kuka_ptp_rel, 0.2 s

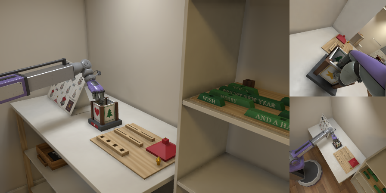R joints -26 93 249 -40 -97 95, 760 206 917, 2 -4 -100, 30 -95 5, 0, tips 16 40 121, 24 54 121, 8 54 122, -8 29 64, -17 31 57. Torso joints 578. Base. Camera 371 -1199 1494, 41 84 -35, 90 -43 1

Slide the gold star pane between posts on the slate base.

PTP_REL {A1 -0.04, A2 -0.13, A3 0.0, A4 0.00, A5 0.08, A6 0.11}
